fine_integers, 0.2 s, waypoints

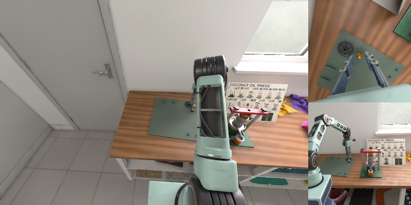R 643 -138 95, 0 0 -100, -77 -64 0, 41. Base. Camera 1 139 737, 70 4 -71, 6 -100 0
64346,-13775,9466,28437,-13352,10,4055,0,0,0

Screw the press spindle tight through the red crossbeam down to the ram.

64360,-13776,8083,28448,-13346,63,4055,-10,-7,-1
